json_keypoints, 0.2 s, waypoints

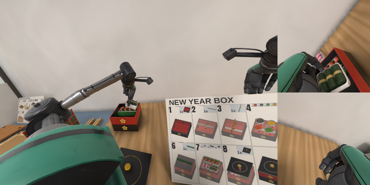R 657 135 237, 7 2 -100, 95 31 8, 18, tips 15 30 124, 20 63 125, 3 63 126, -13 63 122, -28 66 110. L 330 545 188, -30 16 -94, -65 -76 8, 33, tips 15 -15 124, 15 -80 125, 6 -45 63, -10 -42 56, -22 -42 51. Base. Head 57 17. Camera 140 79 449, 45 80 -39, 83 -54 -16
{"right": {"points": [648.0, 132.4, 357.1, 638.8, 129.2, 236.0, 674.9, 141.0, 238.9], "thumb": [14.9, 30.0, 124.3], "index": [20.4, 63.5, 124.9], "middle": [3.4, 62.8, 125.7], "ring": [-13.0, 63.4, 121.7], "little": [-27.7, 65.9, 109.6]}, "left": {"points": [365.6, 526.5, 301.0, 312.5, 525.6, 190.2, 346.6, 565.3, 186.0], "thumb": [14.9, -15.0, 124.5], "index": [15.0, -80.0, 125.3], "middle": [6.3, -45.1, 62.6], "ring": [-10.1, -42.2, 56.2], "little": [-21.8, -41.6, 51.2]}, "base": [0.0, 0.0, 0.000], "head": [1.001, 0.301]}

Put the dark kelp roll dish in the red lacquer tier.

{"right": {"points": [648.2, 132.3, 357.0, 639.0, 129.1, 235.9, 674.9, 140.9, 238.8], "thumb": [14.8, 29.8, 124.5], "little": [-27.6, 66.0, 109.6]}, "left": {"points": [361.2, 532.1, 291.8, 304.4, 542.7, 185.0, 328.2, 571.0, 181.6], "thumb": [16.1, -34.7, 121.4], "index": [16.9, -60.2, 122.1], "middle": [6.3, -45.1, 62.5], "ring": [-10.5, -41.7, 56.7], "little": [-21.2, -40.8, 51.9]}, "head": [1.000, 0.301]}
